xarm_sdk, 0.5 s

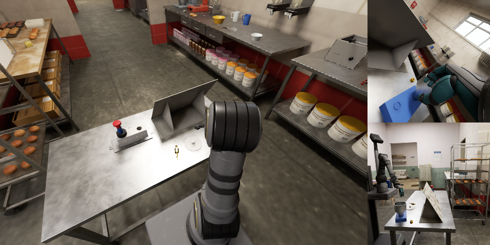R 409 -286 976, 21 -29 -93, 61 -71 35, 28, tips 12 19 105, 20 60 106, 5 59 106. Base. Head -28 46. Camera 10 121 1551, 61 -33 -72, -47 -88 0
arm.set_servo_cartesian([409.1, -286.4, 976.4, 159.3, 1.3, 40.1])
arm.set_gripper_position(295)
arm.move_thumb(12.4, 18.8, 104.7)
arm.move_index(20.2, 59.5, 105.5)
arm.move_middle(4.9, 59.2, 105.6)
base.move(0.0, 0.0, 0.0)
head.move(-28.2, 46.4)

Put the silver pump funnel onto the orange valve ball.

arm.set_servo_cartesian([412.8, -367.2, 973.1, 156.3, -0.3, 30.0])
arm.set_gripper_position(298)
arm.move_thumb(12.2, 18.9, 104.7)
arm.move_index(20.2, 59.6, 105.5)
base.move(0.1, 0.1, 0.0)
